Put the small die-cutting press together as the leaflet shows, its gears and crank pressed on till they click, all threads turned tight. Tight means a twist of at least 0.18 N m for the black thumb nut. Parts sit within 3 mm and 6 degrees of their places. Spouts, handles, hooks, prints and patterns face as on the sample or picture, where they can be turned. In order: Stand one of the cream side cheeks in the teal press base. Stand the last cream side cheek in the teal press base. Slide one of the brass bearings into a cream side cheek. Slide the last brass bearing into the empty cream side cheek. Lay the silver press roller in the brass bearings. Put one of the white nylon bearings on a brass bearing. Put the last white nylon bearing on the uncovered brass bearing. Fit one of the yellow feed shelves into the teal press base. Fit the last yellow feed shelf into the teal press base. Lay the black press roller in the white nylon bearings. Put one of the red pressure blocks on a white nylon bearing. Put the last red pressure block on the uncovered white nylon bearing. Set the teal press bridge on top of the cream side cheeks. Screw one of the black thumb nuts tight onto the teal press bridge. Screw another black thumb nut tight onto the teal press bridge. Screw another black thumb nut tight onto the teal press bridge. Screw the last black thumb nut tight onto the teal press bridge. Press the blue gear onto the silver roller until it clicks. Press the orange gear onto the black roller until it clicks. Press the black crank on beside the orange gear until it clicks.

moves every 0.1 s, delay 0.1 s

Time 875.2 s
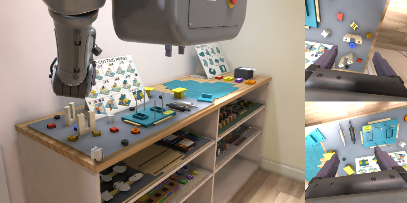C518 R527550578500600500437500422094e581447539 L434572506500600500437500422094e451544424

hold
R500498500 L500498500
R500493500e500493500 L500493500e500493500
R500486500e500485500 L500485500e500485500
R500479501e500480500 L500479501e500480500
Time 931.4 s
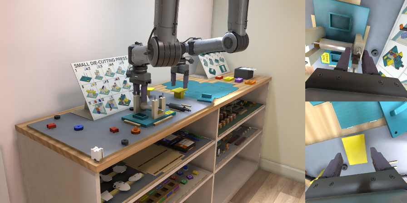C518 R539604638500600500574500433074e596534574 L487600562501600500423500563033e511534478

L500461493501495500507
L499465479502486500500
L497475464504476499500
R500501499 L495487454506469500500
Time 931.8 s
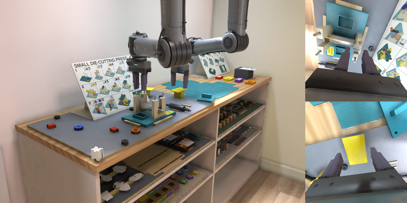C518 R539604638500600500574500433074e596534574 L487586558500600502416499555033e520534475

L494498451506466501500
L492505450506465501500
L490508451505466502500
L489510450504467502500
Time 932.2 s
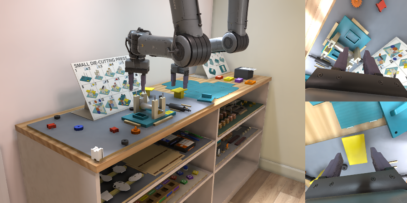C518 R539604638500600500574500433074e596534575 L484584537497599511400496508040e531529454

L488511450502468503500
L488511451501469503500
L485510450500469504500
L485511450500468504500
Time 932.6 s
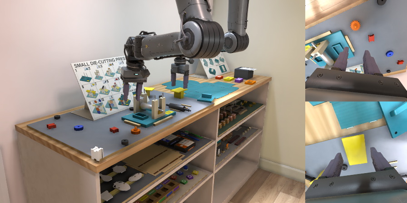C518 R539604638500600500574500433074e596534575 L479588516487599511409492460040e534520434

L483511451500469504500
L483511451501472504500
L482510452502476503500e541492515
L481511453502485501500e543501532
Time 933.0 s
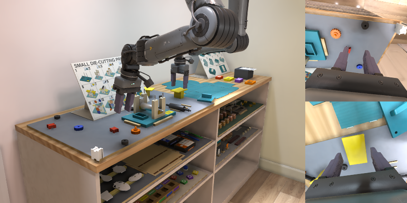C518 R539604638500600500574500433074e596534575 L472593494478597504437489423040e542512427

L482511455502494498500e530508539
L482511455503498497500e511514536
L481513455505498497500e493517524
L482515457505498497500e480516508
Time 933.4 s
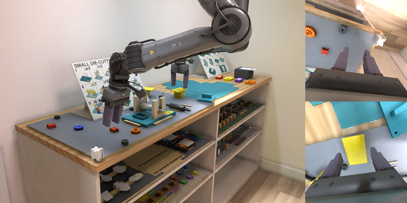C518 R539604638500600500574500433074e596534575 L464598473479598504449493414040e554515442

L482515461504498498500
L486514472502499499500
L491513484
L496508493
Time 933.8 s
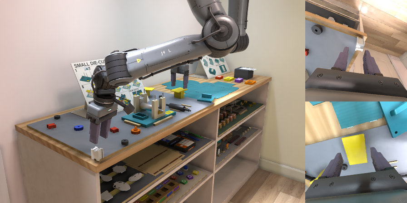C518 R539604638500600500574500433074e596534575 L458604458481598510452499413040e546520443

hold
hold
hold
L500504501
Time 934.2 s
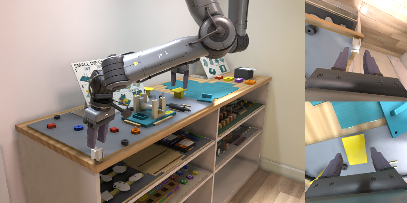C518 R539604638500600500574500433074e596534575 L456606455481598510451500413040e544520442

L500509501500499499500
L500514501
L499516501501499500500
L500515501
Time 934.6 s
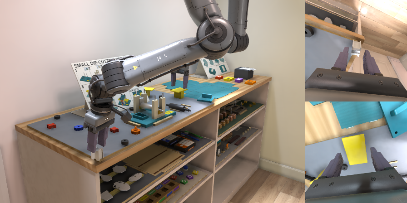C518 R539604638500600500574500433074e596534575 L456611456482598510452500412040e543521442

L500511501500500500460
L500505500
hold
hold
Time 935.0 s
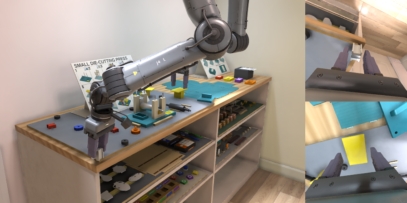C518 R539604638500600500574500433074e596534575 L456615456482598510452501412040e542521442

hold
hold
L501499501
R500499500 L503493504500501500500
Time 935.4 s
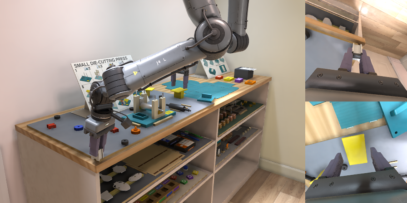C518 R539604638500600500574500433074e596534575 L456615456482598510452500412023e542521442

R500498500 L506487509500504500500
L514481521500509500500
L521478534500514500500
L526478540500517500500
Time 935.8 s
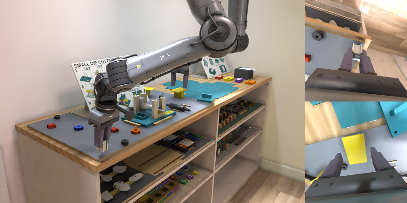C518 R539603638500600500574500433074e595534574 L460608463483598512444500417022e546520442

L528480543500519500500e518491502
L528483544500519500500
L528484544500519500500
L528485543500519500500
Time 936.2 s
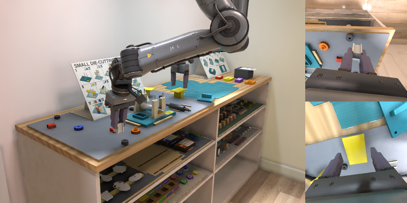C518 R539603638500600500574500433074e595534574 L472599482487598515423500436022e553516443

L529485544501519500500
L529485544501519500500
L528484544500519500500
L528484544500518500500
